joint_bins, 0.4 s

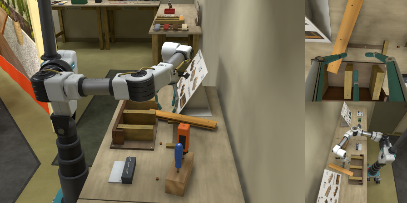R joints 98 16 -88 81 -85 95 5, 525 55 129, -2 -2 -100, -48 -88 2, 70, tips 0 -41 201, 36 21 201, -36 21 201. Torso joints 331. Base. Camera 506 -1234 815, -4 89 -45, 100 4 -2

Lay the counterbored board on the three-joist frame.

124 115 126 106 123 123 107 144 128 125 128 129 129 128 127 128 128 128 128 128 128
